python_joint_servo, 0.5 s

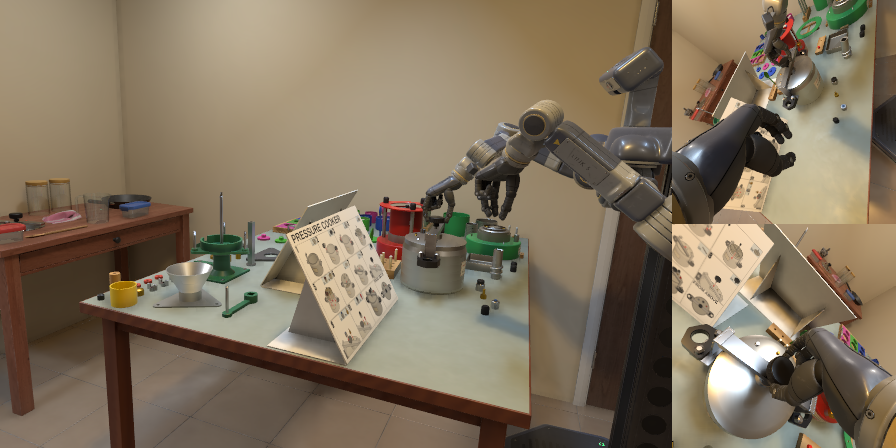R joints 15 108 -98 91 72 -69 75, 533 13 219, 0 0 -100, 99 12 0, 27, tips 15 18 124, 15 74 125, 6 45 63, -10 41 57, -22 41 51. L joints 90 85 -53 101 115 -97 -33, 359 351 312, 0 1 -100, -62 79 0, 21, tips 15 -29 124, 24 -65 125, 6 -65 126, -10 -40 66, -22 -39 60. Torso joints 560. Base. Camera 368 1457 493, 32 -92 -21, -94 -33 4
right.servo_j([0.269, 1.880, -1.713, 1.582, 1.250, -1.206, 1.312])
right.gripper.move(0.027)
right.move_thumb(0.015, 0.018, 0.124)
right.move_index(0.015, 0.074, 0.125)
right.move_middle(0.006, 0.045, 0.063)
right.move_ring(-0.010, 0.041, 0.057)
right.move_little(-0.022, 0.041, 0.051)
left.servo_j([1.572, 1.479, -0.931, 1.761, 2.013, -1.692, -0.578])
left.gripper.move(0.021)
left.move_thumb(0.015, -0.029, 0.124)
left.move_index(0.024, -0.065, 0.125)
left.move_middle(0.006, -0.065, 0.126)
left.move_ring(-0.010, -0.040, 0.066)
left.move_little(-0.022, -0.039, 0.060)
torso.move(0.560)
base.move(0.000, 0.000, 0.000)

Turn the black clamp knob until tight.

right.servo_j([-0.140, 1.847, -1.843, 1.129, 1.402, -1.822, 2.144])
right.gripper.move(0.011)
right.move_thumb(0.017, 0.042, 0.119)
right.move_index(0.018, 0.052, 0.120)
right.move_ring(-0.010, 0.043, 0.056)
right.move_little(-0.021, 0.041, 0.052)
left.servo_j([1.572, 1.477, -0.933, 1.764, 2.011, -1.690, -0.577])
left.move_ring(-0.010, -0.040, 0.065)
left.move_little(-0.021, -0.039, 0.059)
torso.move(0.561)
